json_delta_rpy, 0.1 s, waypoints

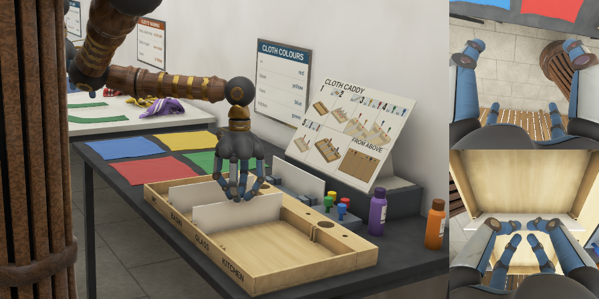R 432 -302 928, -4 -6 -100, 30 -95 5, 25, tips 0 -22 179, 22 -1 179, 0 22 178, -22 1 178. L 465 426 1109, 0 0 -100, 42 -91 0, 195, tips 0 110 179, 110 0 179, 0 -110 179, -110 0 179. Base. Camera -902 -1104 1521, 81 52 -29, 55 -84 3

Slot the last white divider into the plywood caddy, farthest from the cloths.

{"right": {"position": {"x": -0.1, "y": -0.8, "z": 9.7}, "rotation": {"roll": 0.6, "pitch": -0.3, "yaw": -0.4}, "thumb": {"thumb_x": 0.0, "thumb_y": -0.1, "thumb_z": 0.0}, "index": {"index_x": -0.5, "index_y": 0.1, "index_z": 0.1}, "middle": {"middle_x": -0.8, "middle_y": -0.4, "middle_z": 0.3}, "ring": {"ring_x": 0.3, "ring_y": 0.0, "ring_z": 0.5}}, "left": {"position": {"x": 0.1, "y": 0.3, "z": -0.1}, "rotation": {"roll": -0.1, "pitch": -0.3, "yaw": 0.0}}, "base": {"forward": 0.0, "left": -0.2, "turn_left": 0.0}}
